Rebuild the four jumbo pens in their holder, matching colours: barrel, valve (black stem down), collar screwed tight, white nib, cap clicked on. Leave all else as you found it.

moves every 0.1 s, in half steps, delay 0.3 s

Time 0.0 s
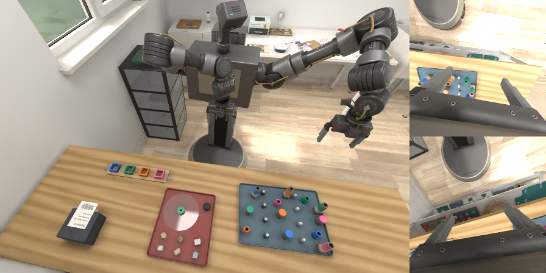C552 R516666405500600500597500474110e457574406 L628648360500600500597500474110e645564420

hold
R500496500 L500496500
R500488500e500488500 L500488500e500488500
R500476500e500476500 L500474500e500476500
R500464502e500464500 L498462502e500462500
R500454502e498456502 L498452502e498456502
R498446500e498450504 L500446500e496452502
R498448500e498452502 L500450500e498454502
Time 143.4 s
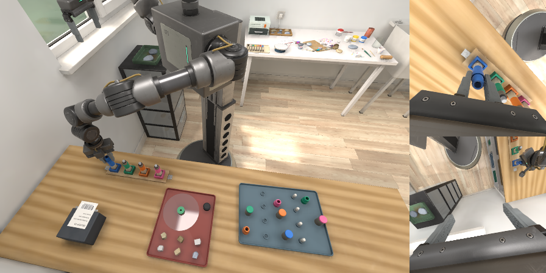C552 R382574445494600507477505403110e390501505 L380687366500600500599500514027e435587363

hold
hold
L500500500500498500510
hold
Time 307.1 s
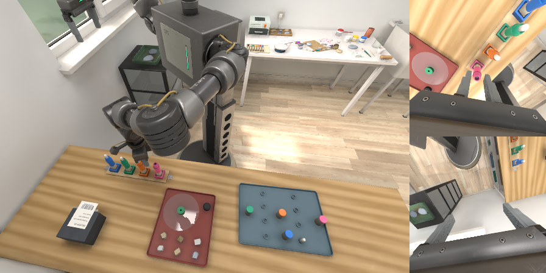C552 R382574445494600507477505403110e389501505 L438670351500600500473500596028e482576315

L608512456
L610514454
L610512454
L610514454
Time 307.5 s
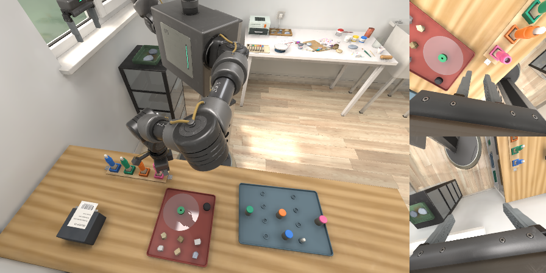C552 R382574445494600506477505403110e389501505 L460673342500600500472500596028e506577307

L610512454
L608512456500498500500
L610512456
L608514454
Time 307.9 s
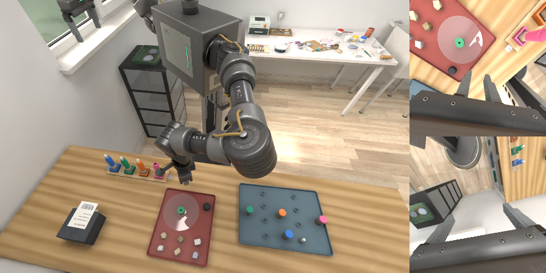C552 R382574445494600507477505403110e389501505 L482676332500600500472500596028e533580307

L608514454
L608512454500498498500
L608512456
L608512456e596514563
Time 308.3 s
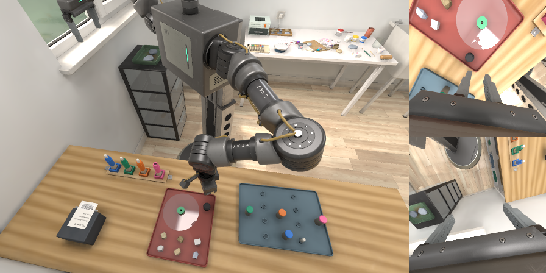C552 R382574445494600506477505403110e389501505 L503678323499600500471500596028e560583314

L610512456e589516568
L610512454e577518565
L608512454
L608514454498498500500
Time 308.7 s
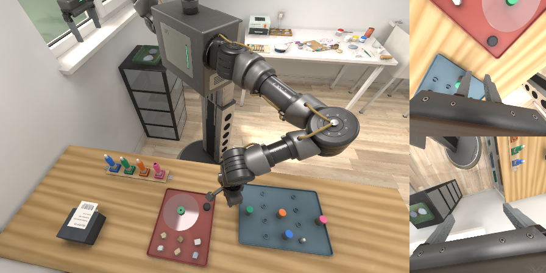C552 R382574445494600506477505403110e389501505 L525681313500600501470499595028e580585326

L608514454
L608512456
L608512454e525506531
L608512454e516506520
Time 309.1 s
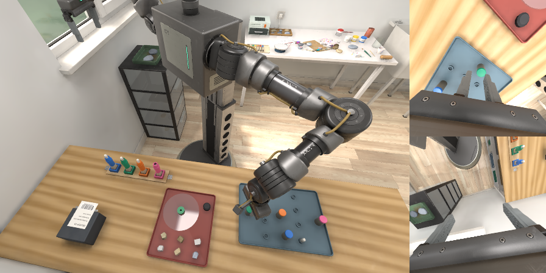C552 R382574445494600506477505403110e389501505 L546683304500600500469500595028e591587337

L608514454500498500500e507504509
L608514456e498498498
L606514455e490496485
L593516460
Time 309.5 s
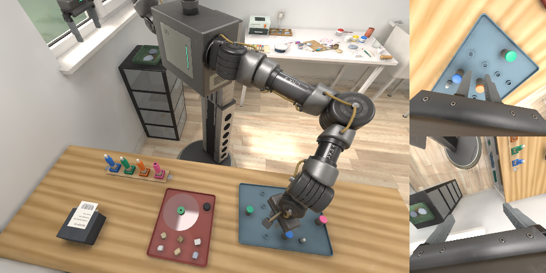C552 R382574445494600506477505403110e389501505 L568686294500600500469500595028e595588341

L576520466
L549522477e473488471
L525524489e479492475
L508520497e486496484
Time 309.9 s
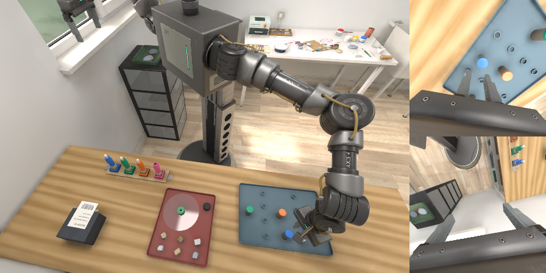C552 R382574445494600506477505403110e389501505 L588689286499600500468499595028e591587337

L500512500e493496491
hold
L500502502
hold
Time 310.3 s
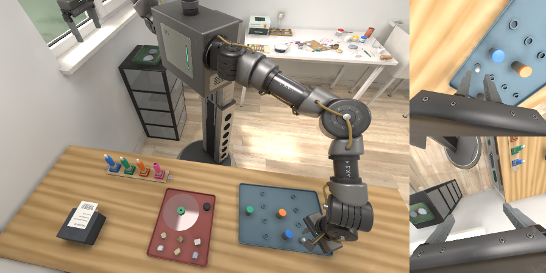C552 R382574445494600507477505403110e389501505 L593693283500600500468500595028e588586333

hold
hold
L500518500
L500538500
L500548500
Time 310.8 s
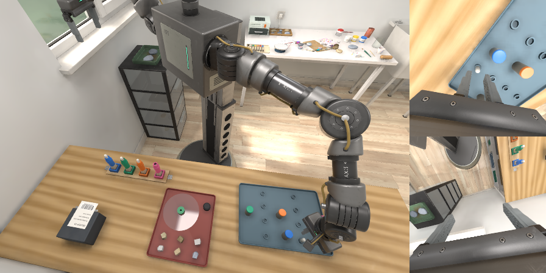C552 R382574445494600507477505403110e389501505 L593694283500600500468500595028e588586333

L500546500
L500534500
L500518502
L500506502
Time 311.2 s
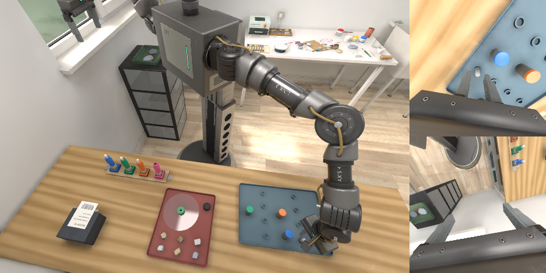C552 R382574445494600506477505403110e389501505 L593701283500600500468500595028e582588328

hold
hold
L500500500500500500480
hold
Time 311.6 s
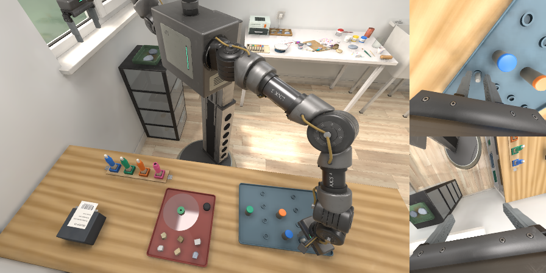C552 R382574445494600506477505403110e389501505 L593705283500600500468500595028e580588327

hold
L500498500
hold
L500498500500500500496
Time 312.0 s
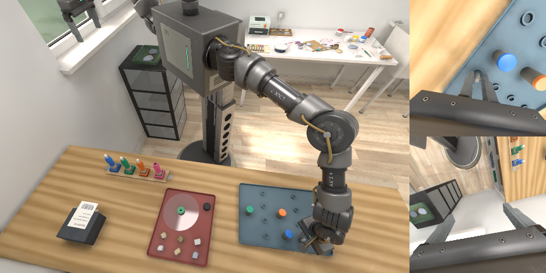C552 R382574445494600507477505403110e389501505 L593705283500600500468500595012e580588327

L500500500
hold
hold
hold
L500478500
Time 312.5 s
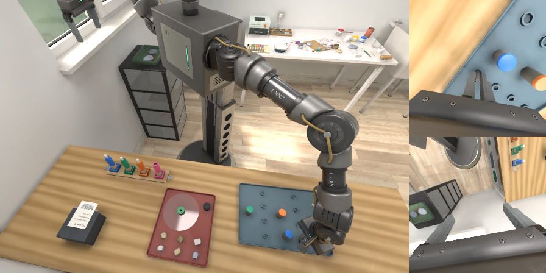C552 R382574445494600507477505403110e389501505 L593705283500600500468500595011e580588327

L500456500
L500428502e544472535
L496416504
L479422512
L453442521
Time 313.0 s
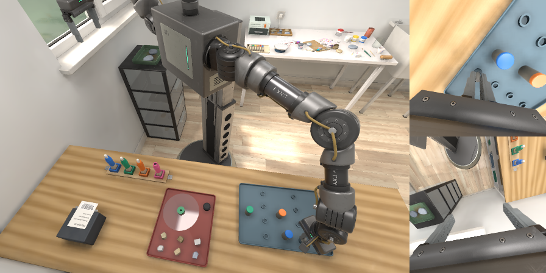C552 R382574445494600507477505403110e389501505 L593699283500600500468500595011e586586331

L424464534
L405478542
L392486548e515500514
L390488550
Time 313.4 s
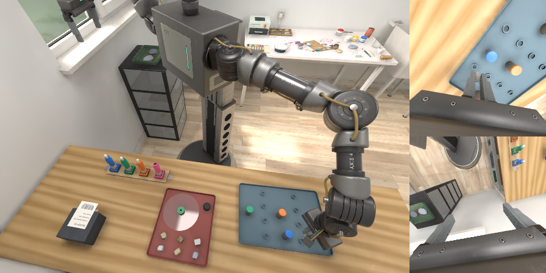C552 R382574445494600507477505403110e389501505 L587685286500600500468500595011e593581338

L390488550
L392490550
L392490550
L392490550
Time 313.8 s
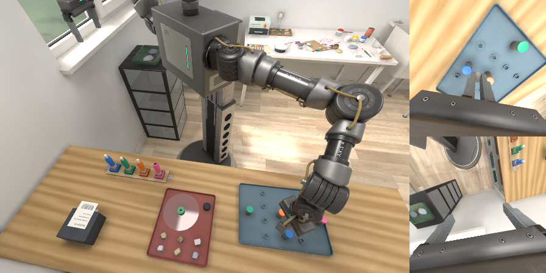C552 R382574445494600507477505403110e389501505 L566682296500600500468500595011e594581339

L392488548
L392488550
L392488550
L392490550
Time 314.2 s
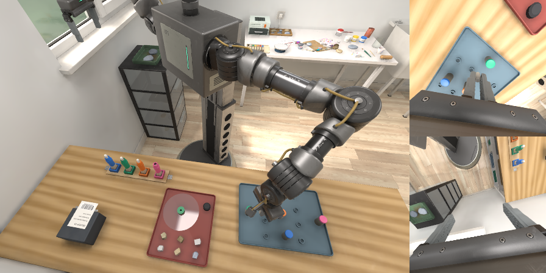C552 R382574445494600507477505403110e389501505 L545680306500600500468500595011e589581334

L392490548
L392490548
L392488548e394508436
L392488548
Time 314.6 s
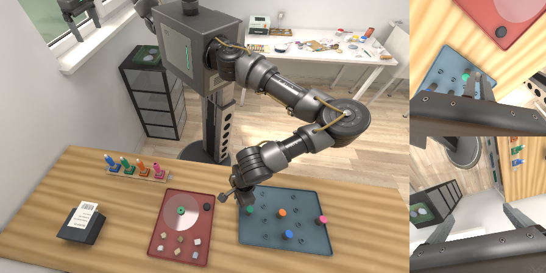C552 R382574445494600507477505403110e389501505 L523678316500600500468500595011e576584323

L392486548
L392490552e362496452
L390488550e350474459
L392488548e344464471
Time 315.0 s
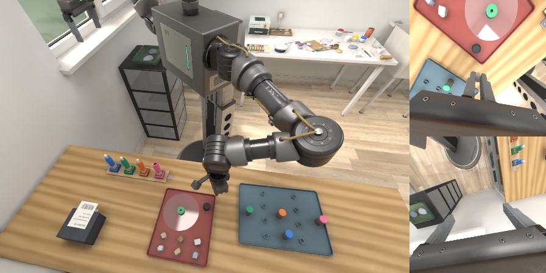C552 R382574445494600507477505403110e389501505 L502675326500600500468500595011e554586312

L392488550e347470487
L394488551e351466499
L392488550500500500500e356470508
L392486548e363474519
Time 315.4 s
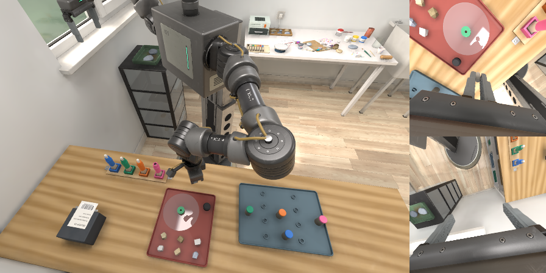C552 R382574445494600507477505403110e389501505 L481673337500600500468500595011e523581306

L394488549
L394490549
L407498544
L422502536
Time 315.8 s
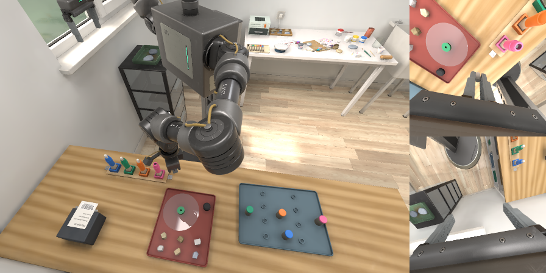C552 R382574445494600507477505403110e389500505 L459671347500600500468500595011e495576310

L449512524
L472518513
L491518505
L498512500
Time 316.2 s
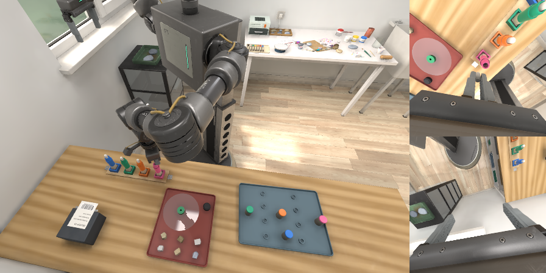C552 R382574445494600507477505403110e389501505 L441671355500600500468500595011e479577316

hold
L500502500
hold
hold
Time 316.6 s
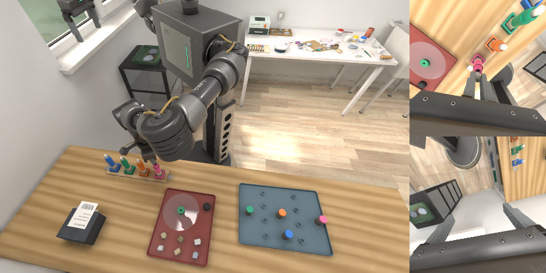C552 R382574445494600507477505403110e389501505 L439674356500600500468500595011e477579317

hold
L500510500
L500518502
L500524502
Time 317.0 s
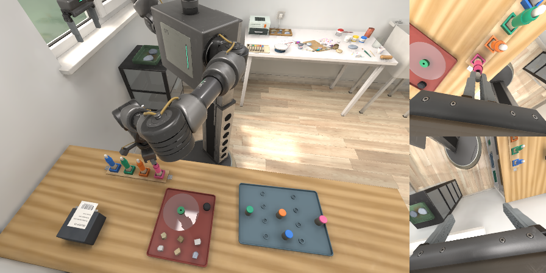C552 R382574445494600507477505403110e389501505 L439674356500600500468500595011e477579317

L498522502
L498518500
L500510500
hold
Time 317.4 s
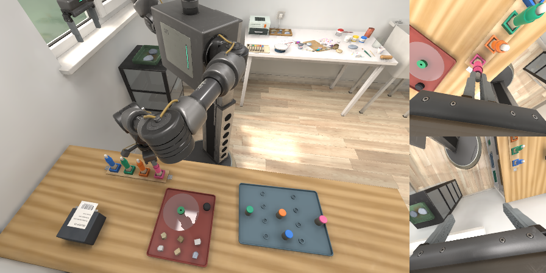C552 R382574445494600507477505403110e389501505 L439678357500600500468500595011e477582317

hold
hold
L500502500500500500517
hold
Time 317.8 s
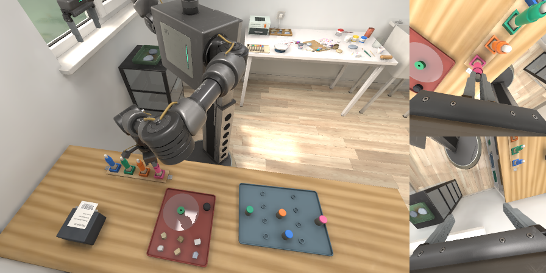C552 R382574445494600506477505403110e389501505 L439679357500600500468500595011e476583317

hold
hold
hold
hold
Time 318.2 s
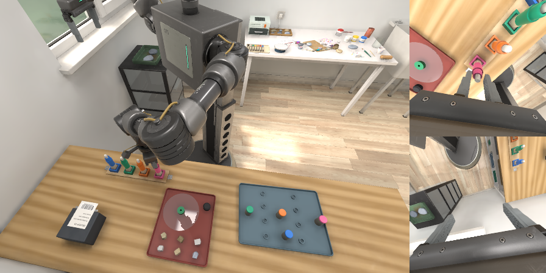C552 R382574445494600507477505403110e389501505 L439679357500600500468500595028e476583317

L500478500
L502458498
L515446494e517456494
L532454485500500500516e536460484
L564474471e563476475
L587494457e593494464
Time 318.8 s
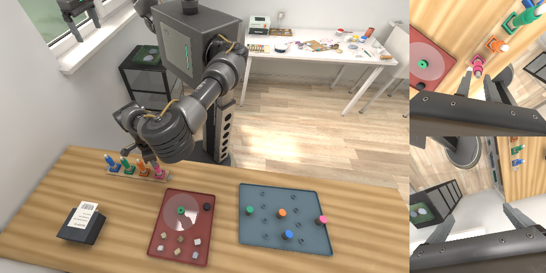C552 R382574445494600507477505403110e389501505 L440673356500600500468500595028e478578317

L606510449e613510462
L608514448e618510469
L608516450
L606516449
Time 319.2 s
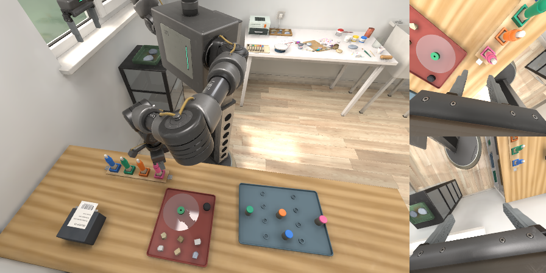C552 R382574445494600506477505403110e390501505 L455670349500600500468500595044e495576310

L606516449
L608516450
L608516450
L608516450
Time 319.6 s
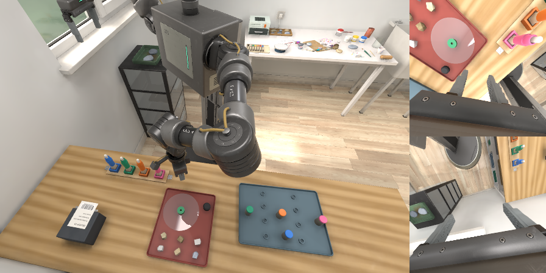C552 R382574445494600507477505403110e389501505 L476673338500600500468500595044e521579306

L606516449
L606516449
L606516449
L606516449
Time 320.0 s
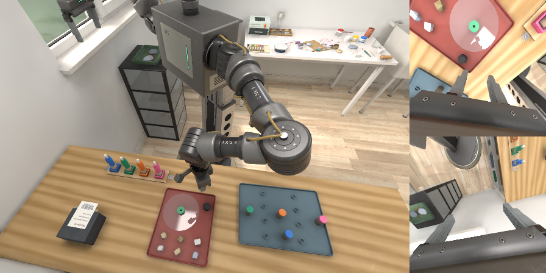C552 R382574445494600507477505403110e389501505 L498677327500600500468500595044e550582310

L606516449
L606516448
L606514449e577512563
L606514449e566514558
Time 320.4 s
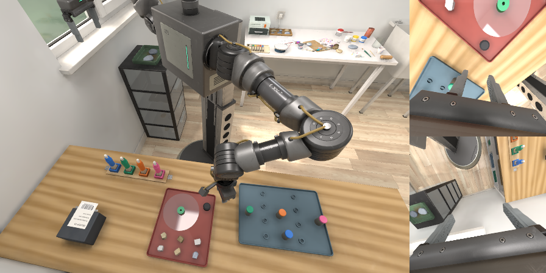C552 R382574445494600506477505403110e389501505 L519680317500600500468500595044e573584321

L604514451e555516552
L606516449e543512545
L608516450
L606516448
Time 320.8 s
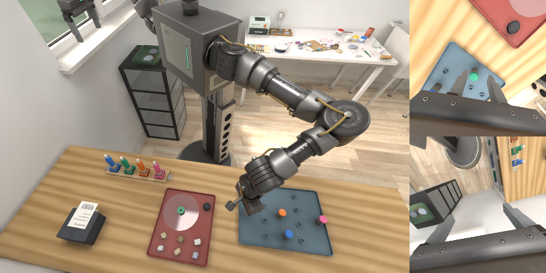C552 R382574445494600506477505403110e389501505 L540683306500600500468500595044e587587333

L608516450
L604516449
L591518456e498502496
L574522464e493506491
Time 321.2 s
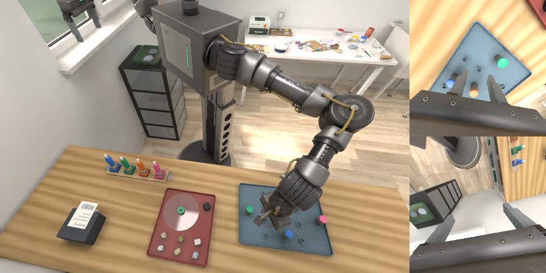C552 R382574445494600506477505403110e389501505 L562686296500600500468500595044e593587338

L547526475e489504489
L526526487e486496482
L509520495e488494485
L502512500e493494491
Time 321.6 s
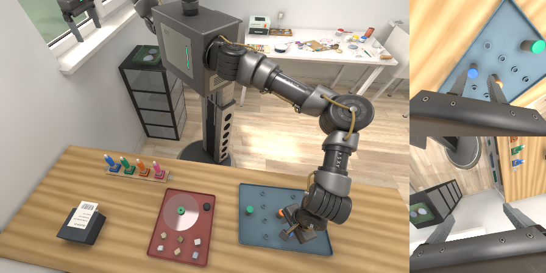C552 R382574445494600506477505403110e389501505 L577691288500600500468500595044e592588337

hold
hold
hold
hold
